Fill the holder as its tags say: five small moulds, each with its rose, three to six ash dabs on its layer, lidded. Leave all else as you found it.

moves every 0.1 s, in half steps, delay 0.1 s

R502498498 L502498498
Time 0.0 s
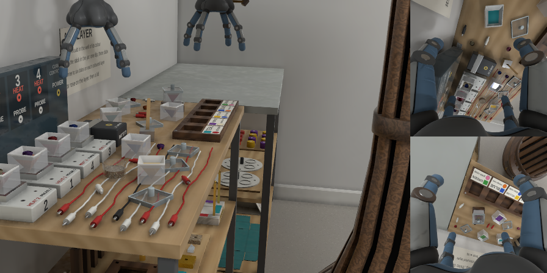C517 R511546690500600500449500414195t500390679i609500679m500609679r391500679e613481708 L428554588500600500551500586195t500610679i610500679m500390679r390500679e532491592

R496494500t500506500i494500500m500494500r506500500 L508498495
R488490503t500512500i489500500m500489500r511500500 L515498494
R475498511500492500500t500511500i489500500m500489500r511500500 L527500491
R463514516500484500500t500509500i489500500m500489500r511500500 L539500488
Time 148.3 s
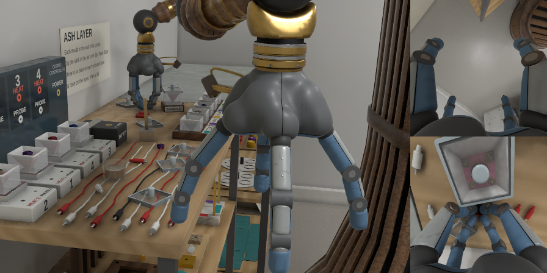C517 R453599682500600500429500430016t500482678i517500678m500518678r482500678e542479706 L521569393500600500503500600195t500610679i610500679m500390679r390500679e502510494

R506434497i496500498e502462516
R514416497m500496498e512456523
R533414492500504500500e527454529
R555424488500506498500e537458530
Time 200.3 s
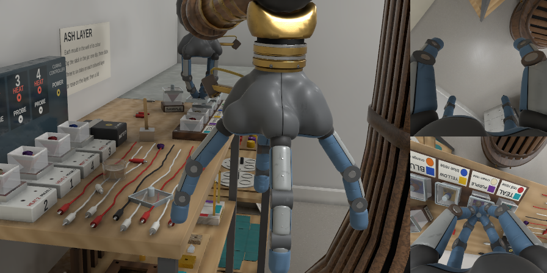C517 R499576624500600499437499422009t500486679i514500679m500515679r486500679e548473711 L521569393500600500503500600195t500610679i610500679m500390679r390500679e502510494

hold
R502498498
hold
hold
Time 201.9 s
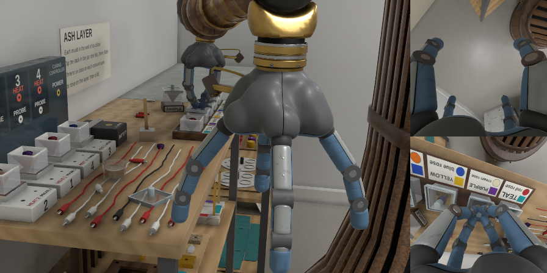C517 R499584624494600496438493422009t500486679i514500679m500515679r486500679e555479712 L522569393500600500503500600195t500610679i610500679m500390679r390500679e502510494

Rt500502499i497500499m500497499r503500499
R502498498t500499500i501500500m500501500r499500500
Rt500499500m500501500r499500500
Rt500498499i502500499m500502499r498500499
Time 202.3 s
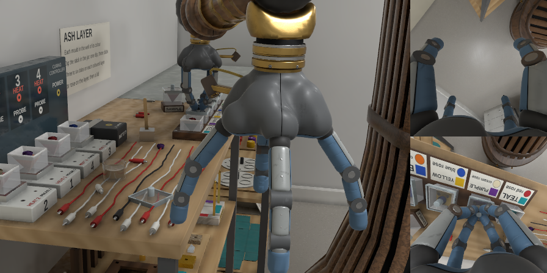C517 R499584624499600499438499422012t500485679i516500680m500516679r485500680e549479710 L521569393500600500503500600195t500610679i610500679m500390679r390500679e502510494

R502498500t500498499i502500499m500502499r498500499
Rt500495500i505500500m500505500r494500500
Ri504500500r495500500
Rt500499500i501500500m500501500r498500500
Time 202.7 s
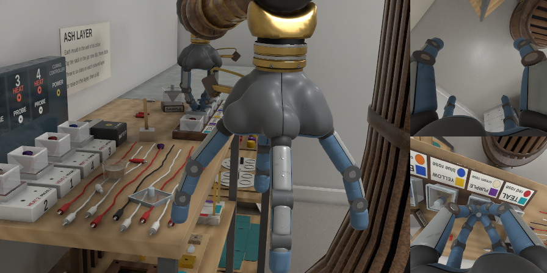C517 R499584624499600499438499422018t500481679i519500679m500519679r481500679e549478709 L522569393500600500503500600195t500610679i610500679m500390679r390500679e502510494

R502488500t500497500i503500500m500503500r497500500
R502472500
R500466484
R496470458
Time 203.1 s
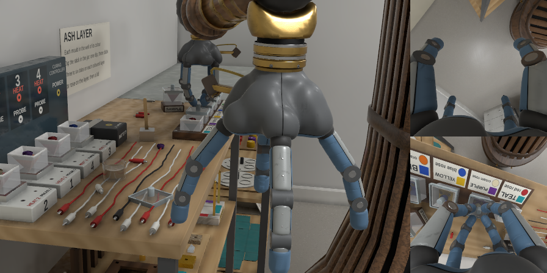C517 R499580624499600499438499422025t500478679i522500679m500522679r478500679e549477710 L522569393500600500503500600195t500610679i610500679m500390679r390500679e502510494

R491478433e440514462
R489486411
R487492399
R487496397
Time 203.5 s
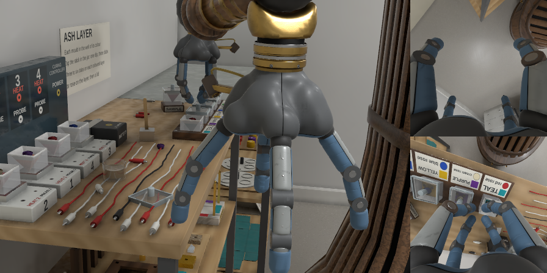C517 R496576607500600499438499422026t500477679i522500679m500523679r477500679e538480703 L521569393500600500503500600195t500610679i610500679m500390679r390500679e502510494

R487498399500498500500
R487500399e431528419
R487504399e435526414
R487506399
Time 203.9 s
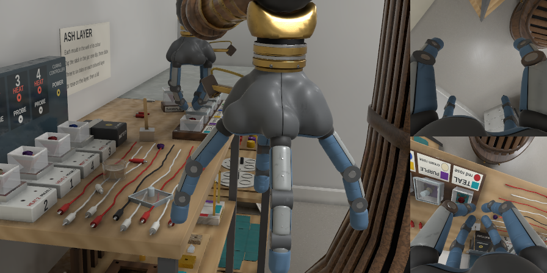C517 R493576585500600500438500421026t500477679i522500679m500523679r477500679e522488686 L521569393500600500503500600195t500610679i610500679m500390679r390500679e502510494

R487504401500498502500
R487504399
R487506401e456518408
R487508401e460514408
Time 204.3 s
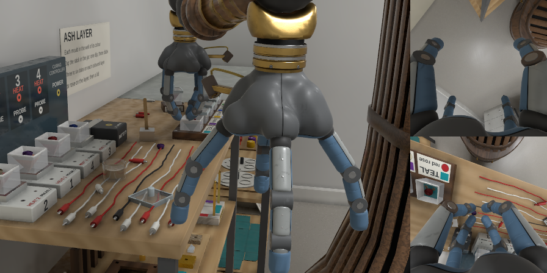C517 R489578562500600501439501421026t500477679i522500679m500523679r477500679e509494666 L521569392500600500503500600195t500610679i610500679m500390679r390500679e502510494

R485508401498498502500e466512407
R487508401e470512405
R487508401e474508404
R485510401e480504404
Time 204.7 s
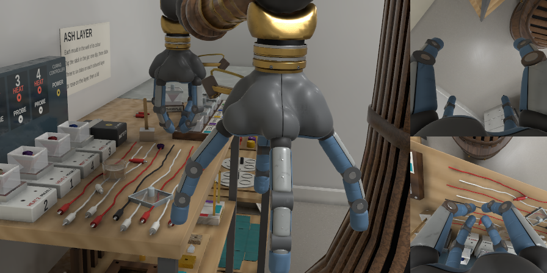C517 R486580539500600501440501420026t500477679i522500679m500523679r477500679e501497644 L522569392500600500503500600195t500610679i610500679m500390679r390500679e502510494

R486510403498498500500e484502403
R488510403e488500403
R486510407496498502500e492498406
R489504439
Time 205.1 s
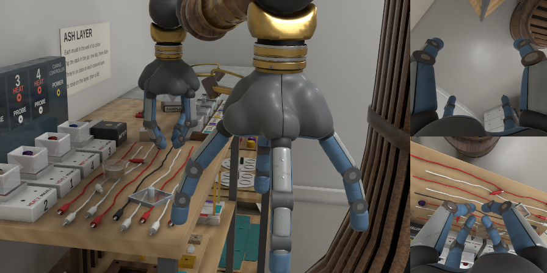C517 R483583517501600501441501420026t500477679i522500679m500523679r477500679e497497621 L522569392500600500503500600195t500610679i610500679m500390679r390500679e502510494

R498500480
R500498502
hold
hold
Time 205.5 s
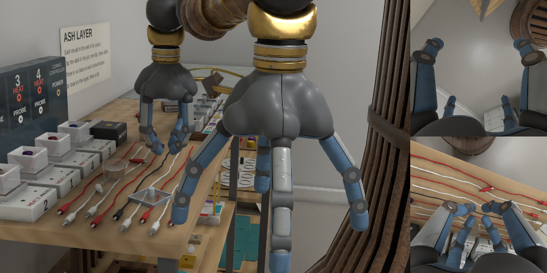C517 R482583511500600500441500419026t500477679i522500679m500523679r477500679e496497613 L522569393500600500503500600195t500610679i610500679m500390679r390500679e502510494

hold
hold
hold
R500498504
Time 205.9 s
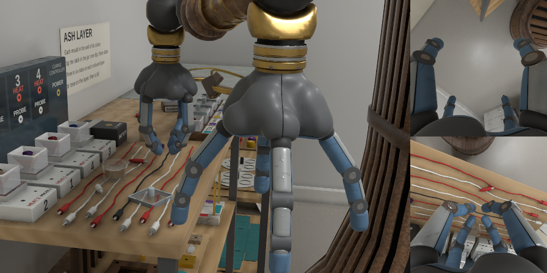C517 R482584511500600500441500419026t500477679i522500679m500523679r477500679e496497614 L522569392500600500503500600195t500610679i610500679m500390679r390500679e502510494

hold
hold
hold
L512498495
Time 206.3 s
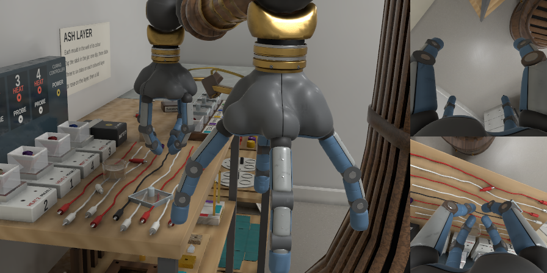C517 R481583512500600500441500419026t500477679i522500679m500523679r477500679e496497614 L522569392500600500503500600195t500610679i610500679m500390679r390500679e502510494

L525498485
L541498472
R502496500 L556498460
R501490492 L565498453
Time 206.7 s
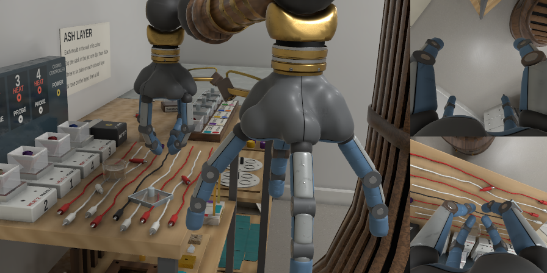C517 R481583512500600500441500419026t500477679i522500679m500523679r477500679e496497614 L528569387500600500503500600195t500610679i610500679m500390679r390500679e503511489

R500484480 L571498448
R496490458 L575498448e519504430
R491500439 L575498448e519500430
R490510423 L567498451
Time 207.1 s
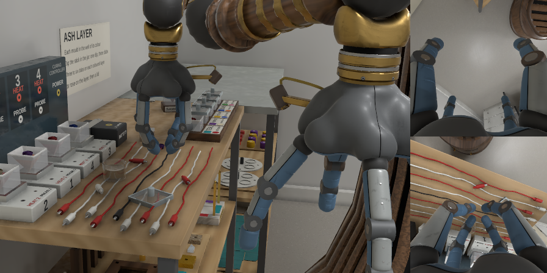C517 R480582504500600500441500419026t500477679i522500679m500523679r477500679e496496608 L543569376500600501503499600195t500610679i610500679m500390679r390500679e507513473

R489516419 L560498457
R490520427e513490410 L545498471
R492522443 L528496483
R494520464 L514496495
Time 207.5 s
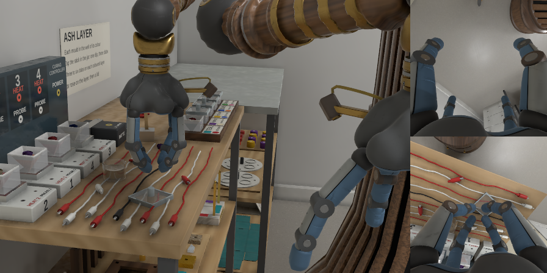C517 R478586487501600501441501419026t500477679i522500679m500523679r477500679e498494589 L555569367500600501503499600195t500610679i610500679m500390679r390500679e512514461

R496516480
hold
R502500500 L502498502
hold
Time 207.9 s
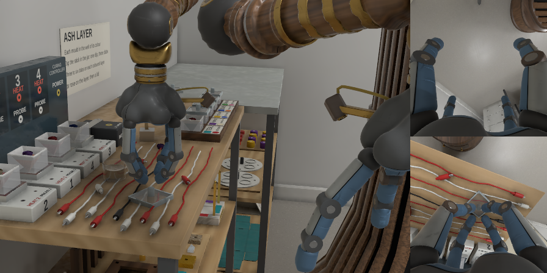C517 R477589483500600500441500419026t500477679i522500679m500523679r477500679e500494582 L556569366500600500503500600195t500610679i610500679m500390679r390500679e513514460

hold
R500514502500498500500
R500528502
R502530502
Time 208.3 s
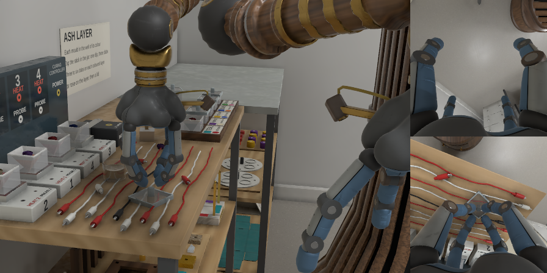C517 R477592483500600500442500419026t500477679i522500679m500523679r477500679e501494582 L556569366500600500503500600195t500610679i610500679m500390679r390500679e513514460

R502526502t500503500i497500500m500497500r503500500
R504516502t500505500i495500500m500495500r505500500
R504504502t500505500r505500500
Rt500505500i495500500m500495500r506500500
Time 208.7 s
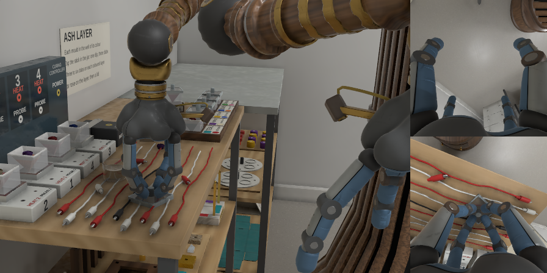C517 R477597482500600500442500419018t500482679i519500679m500519679r481500679e503497580 L556569366500600500503500600195t500610679i610500679m500390679r390500679e513514460

Rt500505500i495500500m500495500r506500500
Rt500505500i495500500m500495500r506500500
Rt500506500i494500500m500494500r506500500
Rt500503498i496500497m500496497r504500497
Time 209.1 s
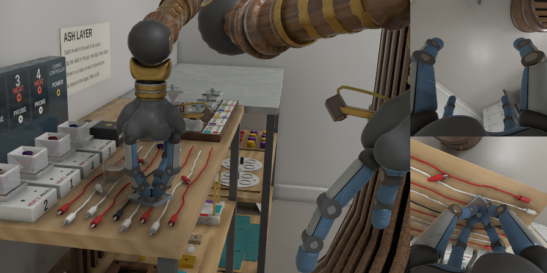C517 R477596482500600500442500419011t500485680i516500680m500516680r485500680e503497580 L556569366500600500503500600195t500610679i610500679m500390679r390500679e513514460

Rt500505496i491500494m500492494r509500494
Rt500508494i487500492m500487492r513500491
Rm500488493
R502496504i488500493
